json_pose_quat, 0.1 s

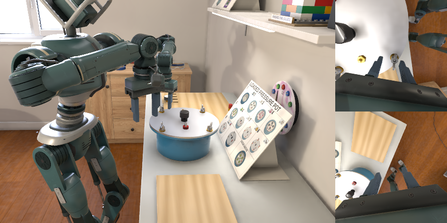R 444 -202 294, 0 0 -100, -51 -86 0, 58. L 344 191 167, -1 1 -100, -100 6 1, 46. Base. Camera 787 -902 635, -33 86 -39, 93 37 1
{"right": {"position": [0.444, -0.202, 0.294], "rotation": [0.001, -0.965, 0.263, 0.002], "gripper": 0.058}, "left": {"position": [0.344, 0.191, 0.167], "rotation": [0.001, -0.686, 0.727, 0.005], "gripper": 0.046}, "base": [0.000, 0.000, 0.000]}

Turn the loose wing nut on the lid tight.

{"left": {"position": [0.358, 0.209, 0.168], "rotation": [0.000, -0.719, 0.695, 0.005]}}
